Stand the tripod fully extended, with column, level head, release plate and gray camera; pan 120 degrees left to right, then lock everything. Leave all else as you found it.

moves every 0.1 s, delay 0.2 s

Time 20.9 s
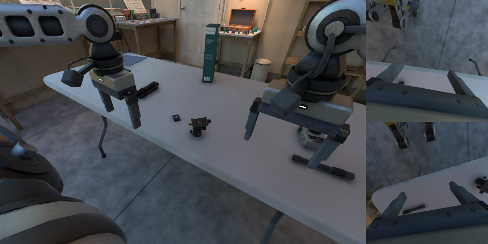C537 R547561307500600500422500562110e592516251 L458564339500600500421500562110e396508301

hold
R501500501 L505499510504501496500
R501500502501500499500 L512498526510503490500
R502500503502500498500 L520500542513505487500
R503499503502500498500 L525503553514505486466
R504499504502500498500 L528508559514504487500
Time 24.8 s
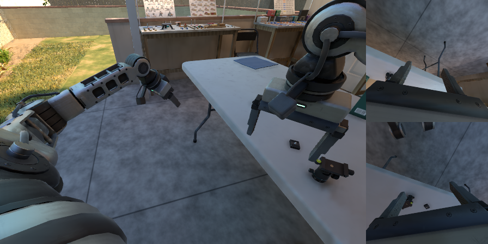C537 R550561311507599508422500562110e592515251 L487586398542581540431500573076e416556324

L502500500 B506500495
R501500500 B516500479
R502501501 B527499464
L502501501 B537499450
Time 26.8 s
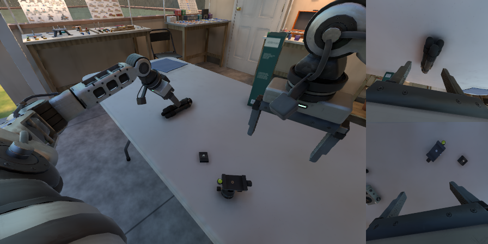C537 R550561311507599508422500562110e592515251 L488586397542581540431500572076e416556324

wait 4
L502511505501500499500
L505522511503500498500
L508526513503500497500
L510523512
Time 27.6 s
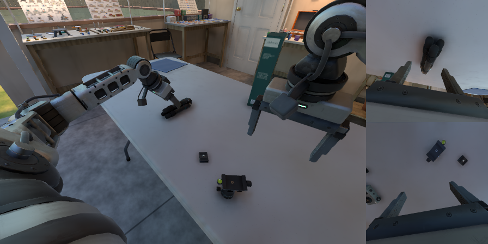C537 R550561311507599508422500562110e592515251 L489589399543581541431500573076e417557324

L510519510501499499500
L509516509
L506510505
L502503502501500500462
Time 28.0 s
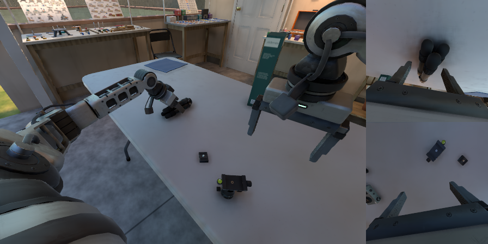C537 R550561311507599508422500562110e592515251 L493598404545578543431500572076e422563325

hold
L499499500500500500500
hold
L500498500
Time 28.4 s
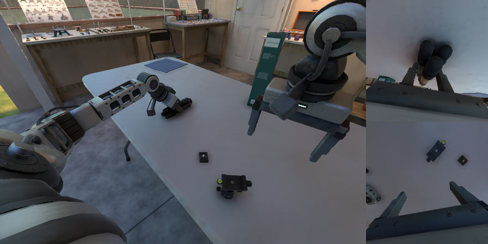C537 R550561311507599508422500562110e592515251 L494600405545578543431500572045e424564325

L500489500500500500493
L500480500
R500499500501497501500 L501476498
R499498500502493502500 L503479492500501499500
R499494498505487504500 L509478478499506497500
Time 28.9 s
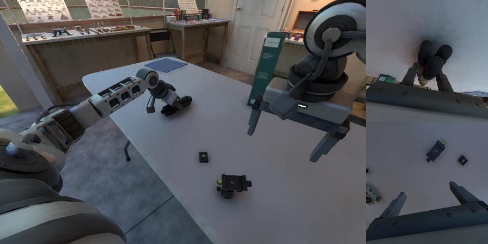C537 R550561311507599508422500562110e592515251 L493596405545578543431500572045e424563326

R498488495507482506500 L515477463497513494500
R497482493509478506500 L520475451495522490500
R495477492511476506460 L523475444494529487500
R494473491512476506460 L524475441495531484500
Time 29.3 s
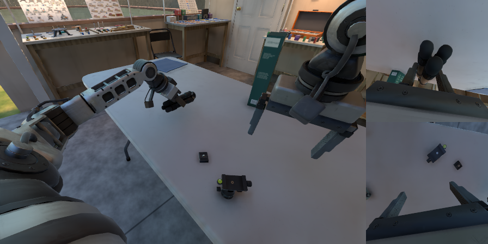C537 R550559310499599515412492547110e596516247 L497586396552577537438504578045e420560325

R493471491512477505464 L525475440496530483500
R492470492512478504500 L524475440498529482500
R491470492513479503500 L523475440499528481500
R490471493513480503500 L522474440500526480500
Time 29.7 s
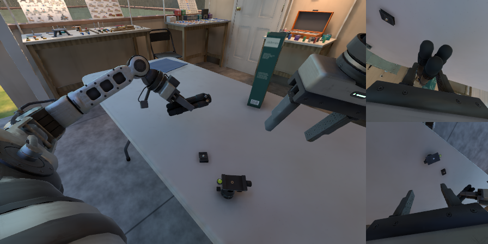C537 R547547306483594529403479511056e603517240 L507576371576565504479520596045e415560321

R489472494513482502500 L522473441501525478500
R489474496513484502500 L522473442502524477500
R488477497512485501500 L521473443502523476500
R488483500511488501500 L519472444503521475500
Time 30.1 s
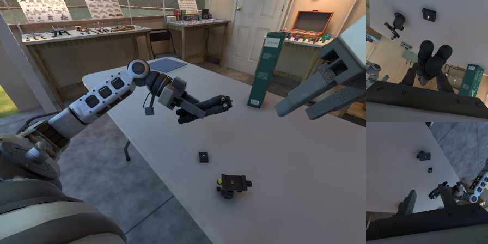C537 R543535303469586540406477477056e606518235 L517565346587541471523519596045e417568318

R489489502509491501500 L517473449504519474500
R492495503505495501500 L512480463504515476500
R494500503 L507487477503511481500
L503493490501506489500
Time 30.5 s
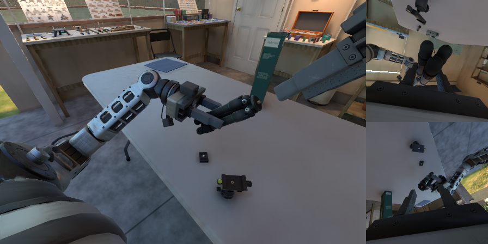C537 R538527303460579547412481456056e607519235 L525554322583512445555499583045e428582315

R499501500500500500500
L500500500
hold
hold
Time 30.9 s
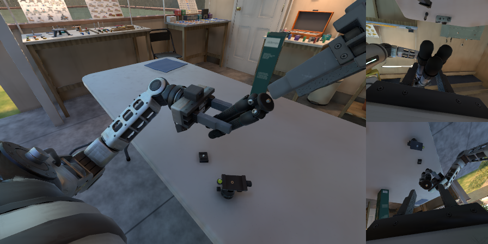C537 R536527304459578547413481455056e606519236 L527550316578499437562486577045e435587313

hold
R496509506
R491518512499500500500
R490520513
R492516510
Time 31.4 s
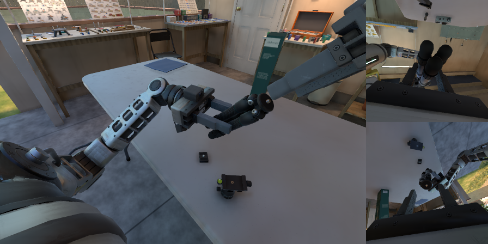C537 R536528305459578547413481455056e606520236 L527550316578499437562487577045e435587313

R496509505
R498503501500500500469
hold
hold
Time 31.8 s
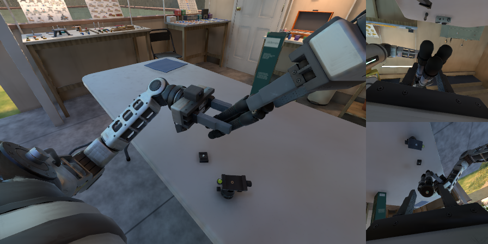C537 R533535309459578546413481455056e604523240 L527550316578499437562487577045e434587313

hold
L500500500500500500523
R500500500500500500492 Le497498501
hold
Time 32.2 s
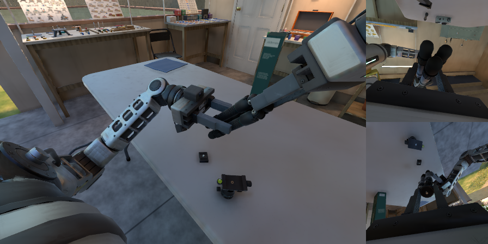C537 R532535309459578546413481455033e604523240 L527550316578499437562487577045e434587313

hold
L498500501
L489500509
L479500517
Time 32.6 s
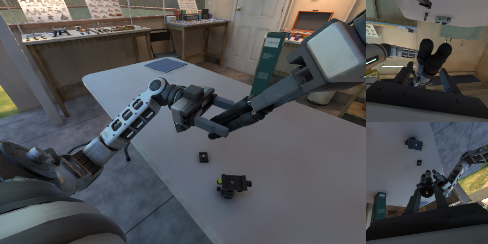C537 R532536309459579546413481455033e604523240 L527550316578499437562487577068e434586313

R500499500500500500500 L477500518
R501497498498500499500 L481501512501500501500
R506490487492498496500 L491502495503497509500
R511482475487497493500 L500504478506495519468
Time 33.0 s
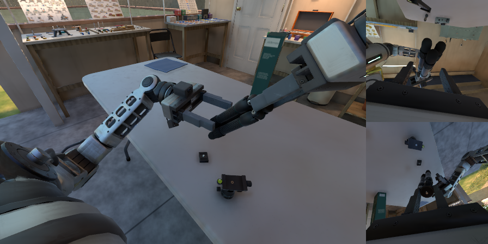C537 R533535309459579546413481455033e604522240 L520550322578499437562487577068e431585313

R516477468486496492500 L509506466508494524500
R519478468487496492500e498476492 L514509464507493523500e483469515
R515485478490498495500e499483493 L514509471505495516500
R508493489494499497500 L512508481503497508500
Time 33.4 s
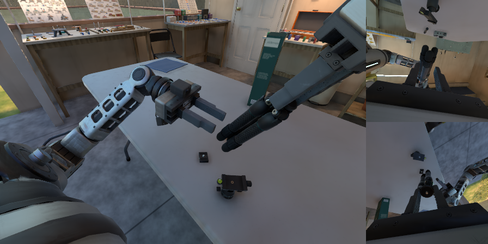C537 R537529300465589531413481455033e602515240 L519552314579522443560495580036e422577315

L507505492501499503500
hold
R500499500
hold
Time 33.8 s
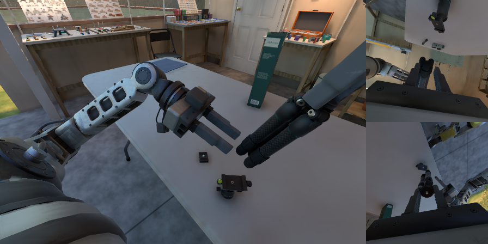C537 R541525294469593520413482454033e602510238 L524555305577537449556500583036e421571319

hold
L506502495
L511505491499500500500
L512505491
L509504494
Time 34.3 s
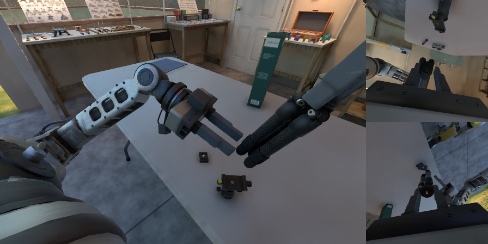C537 R541525294470593521413482454033e602510238 L526556304577537448556500583036e422572319

L504502497
L501500499500500500480
hold
hold
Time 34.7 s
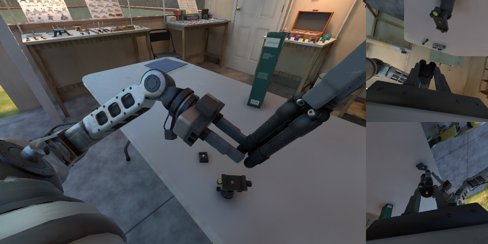C537 R541525294470593521413482454033e602510238 L529557302577537448556501583036e425574320

hold
L498501501501500502500
L489503507505500508500
L479506514509500514500
L472506519511500517500
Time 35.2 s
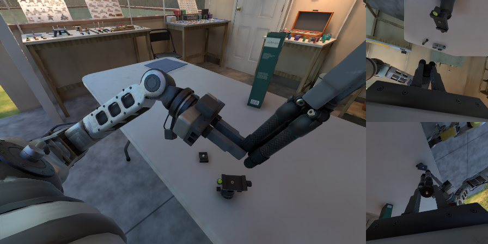C537 R541525294469593521413481454033e602510238 L528557302577537448556501583019e425573320

L469506521511500517500
L468504521510500516500
L470502520509500514500
L475504517507500509500
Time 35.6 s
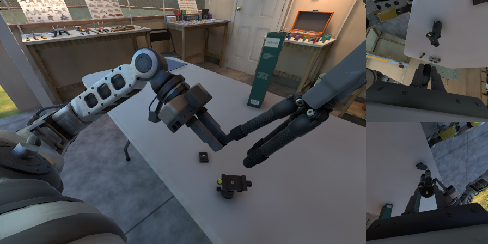C537 R541525294469593521413481454033e602510238 L518560309565561455556501583019e420562324

L481507513504500505500
L490505507
L496502502500500501523
hold
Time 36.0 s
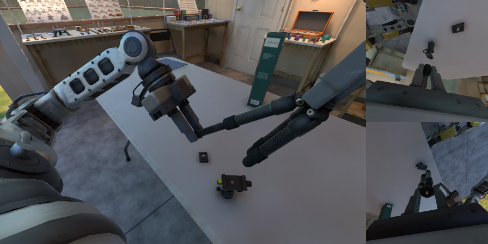C537 R541525294469593521413481454033e602510238 L507561317555574462556500583019e414555323

hold
L501499500
L503498499499501501500
R500499500501499500500 L512490492495505503500
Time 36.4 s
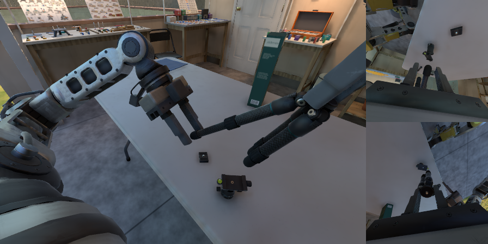C537 R541525294470593521413482454033e602510238 L506562317555575462556501583042e413554323

R500499500502498499500 L522480484491510505500
R501499500502498499500 L528473478485516509500
R500499500502498499500 L528472476482520512500
R500500500502498500500 L524476479485518511500e560489518
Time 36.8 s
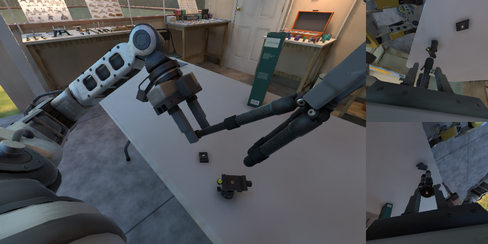C537 R541525294470593521413483453033e602510238 L511558314549574453562509578042e425558329

R500500500502498500500 L517481484489513508500e538483511
R500499500 L509489491494506504500e518489505
L503496497497502501476
hold
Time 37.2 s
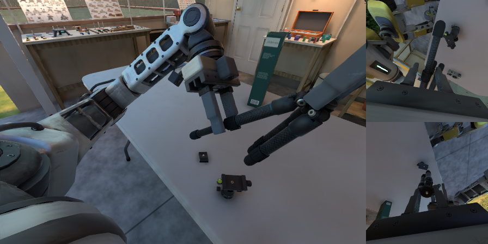C537 R541525294471593523415485450033e602510238 L520547305522566428575535556042e451554337

L500500500
hold
R500500500499502501500 L500500500501498499500
R499500499492509505500 L501500501506494496500
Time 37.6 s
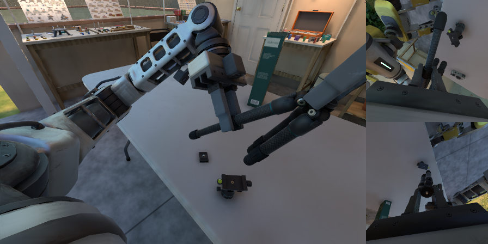C537 R541525294470593523415485450033e602510238 L521546304520565426576537553022e453553338

R499499498485517510500 L502500502511488493500
R498499498480523513500 L502501502514485490500
R497499498477525515500 L502501502515483489500
R497499498476526516500 L502500503516483489500
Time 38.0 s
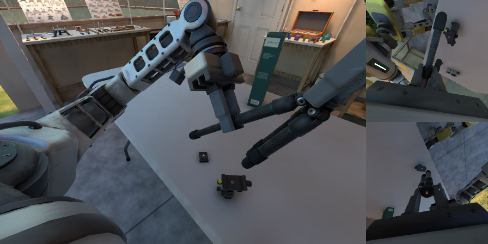C537 R541525294466593516411473463033e602511239 L522546305530569434572528563022e449553337

R498498498478525516500 L502499503516484490500
R498498499481521513500e505504495 L502499502513487491500
R498498500485516510500 L501499502510490492500
R499499500492509506500 L501500501506495495500
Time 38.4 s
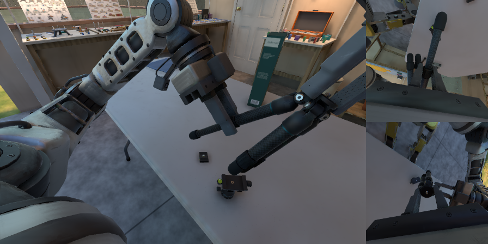C537 R540525293448586501415448511033e602513239 L523547306555575463556501583022e437550336

L500500500502499498520
hold
hold
R500499500500500500500 L500500500
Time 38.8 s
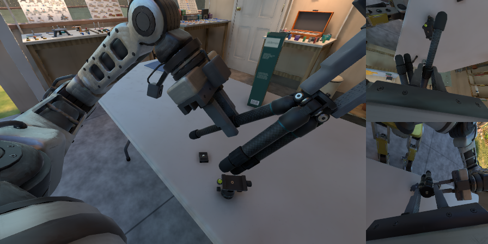C537 R539525293440580498423444530033e603514238 L523547306563574475547490587034e433550335

R500499500 L499499500
L493492503
L487485505
R500499500498504499500 L485484506
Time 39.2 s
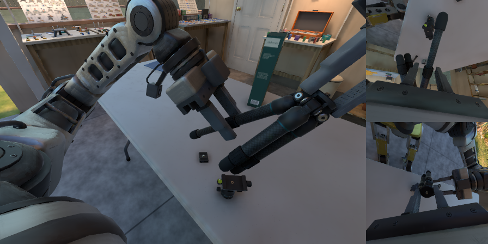C537 R539525293441580498423444531033e603514238 L523546306563574475547489587042e432549334

R501500500495511498500 L487487506
R502500501490523495500 L491497504496501496500
R503500502486535493500 L496507502492502492493
R503500503484542492500 L501514501489503488500
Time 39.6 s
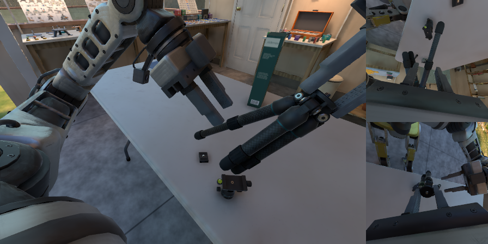C537 R540525293443582500426448543033e603513237 L517540309564573475547489587042e428546334

R504501502485545494500e497474485 L506518499488504486500
R504500502487546495500e496473484 L510522497487504486500e479516481
R505499502489544497500e495476486 L513522495486504486500e490521485
R503499502492534498500 L515520493490503490500
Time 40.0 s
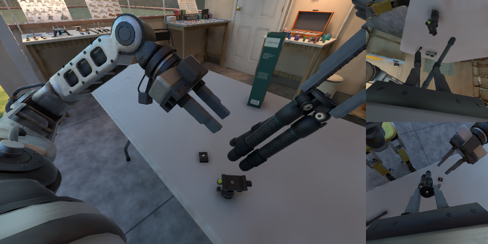C537 R541525294457589513465470589033e603504232 L518547309573555460550495586035e416551326

R502500501496523499500 L516516492494502495500
R501499500498511500500 L511508494498501498500
R501499500
hold
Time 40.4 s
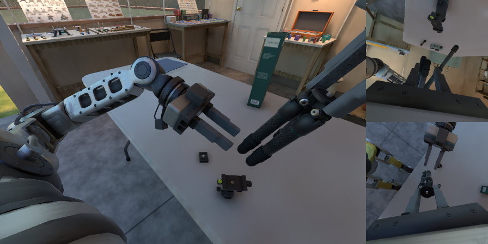C537 R542525294468592521506480598033e601496227 L524554306577540451554500584035e416561322

hold
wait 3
R499499500500501500500
hold
hold
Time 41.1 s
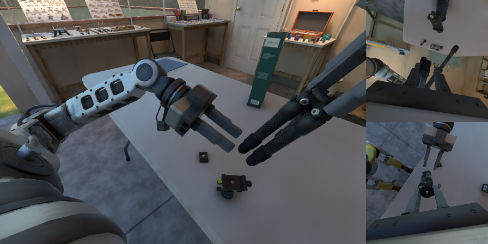C537 R542525295467592521507481598033e601496227 L525554306578540451554500584035e417561322

hold
L506503497500500499500
L512507494500500497500
L513507493
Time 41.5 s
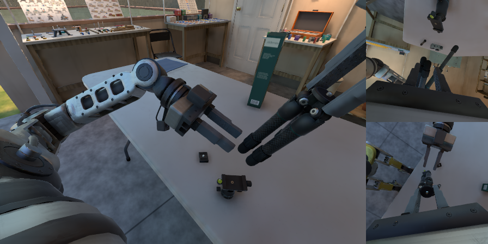C537 R542525295468592521508481598033e601495227 L525554306578540451554500584035e417561322

L510505493
L506502496
L502501499500500500480
hold
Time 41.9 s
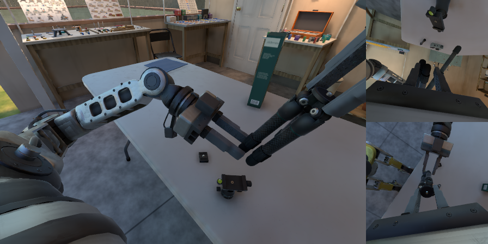C537 R542525295468592521508481598033e601495227 L529557303579538451554498584035e421565323

hold
hold
L498500501501500501500
L489502507505500507500
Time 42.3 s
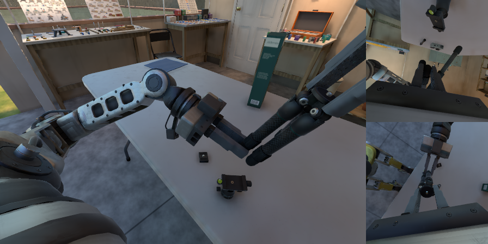C537 R542525295468592521508481598033e601495227 L530557303578538451554498584019e421566323

R500499499 L478505514509500514500
L471506518511500517500
L469506520511499517500
L468503521510499516500
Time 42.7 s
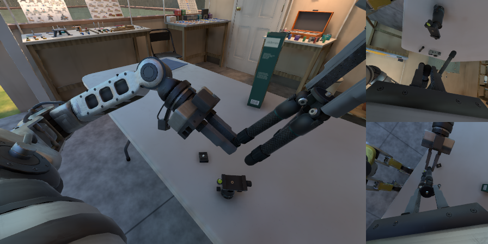C537 R542525295467592521508480598033e601496227 L524559307572552455554498584019e419561324

L469502520509500514500
L474504516506500510500
L481506512503500505500
L490505507502500502500
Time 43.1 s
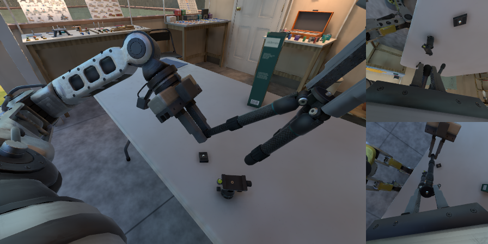C537 R542525295467592521508480598033e601495227 L511560315558573464554498584019e414551325

L497502503501500501523
R501500499
hold
hold
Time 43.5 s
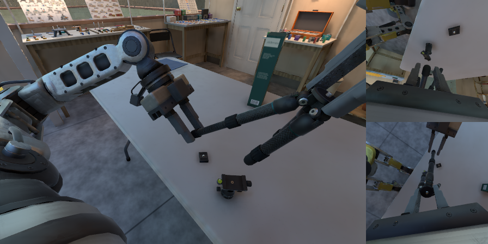C537 R542525294468592521508481598033e601495227 L507562318556576465554499584042e411547323

L502498498
R500499500502499500500 L512489492495504502500
R500499500502498499500 L522480484490509506500
R501500501502498499500 L528475479485516509500
